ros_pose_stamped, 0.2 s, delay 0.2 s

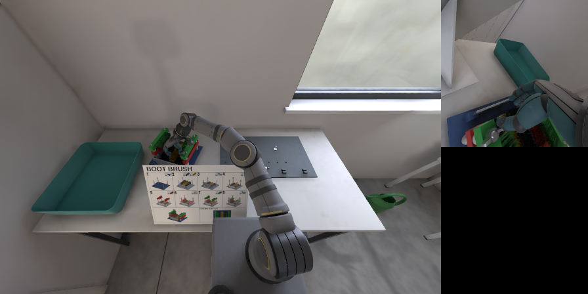R 488 398 142, 0 0 -100, -21 98 0, 38, tips 19 14 105, 20 64 105, 5 64 105. Base. Head 0 50. Camera 17 160 749, 64 0 -76, 0 -100 0
pose: {position: {x: 0.4878, y: 0.3976, z: 0.1423}, orientation: {x: 0.104, y: -0.995, z: 0.002, w: 0.001}}
gripper: {position: 0.0378}
thumb: {thumb_x: 0.0187, thumb_y: 0.0136, thumb_z: 0.1046}
index: {index_x: 0.0203, index_y: 0.0637, index_z: 0.1050}
middle: {middle_x: 0.0055, middle_y: 0.0642, middle_z: 0.1049}
base: {forward: 0.0000, left: 0.0000, turn_left: 0.000}
head: {pan: 0.000, tilt: 0.871}

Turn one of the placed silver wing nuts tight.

pose: {position: {x: 0.5025, y: 0.3765, z: 0.1412}, orientation: {x: 0.177, y: -0.984, z: -0.006, w: -0.017}}
gripper: {position: 0.0329}
thumb: {thumb_x: 0.0117, thumb_y: 0.0189, thumb_z: 0.1041}
index: {index_x: 0.0202, index_y: 0.0638, index_z: 0.1050}
middle: {middle_x: 0.0055, middle_y: 0.0641, middle_z: 0.1041}
base: {forward: 0.0001, left: 0.0001, turn_left: 0.000}
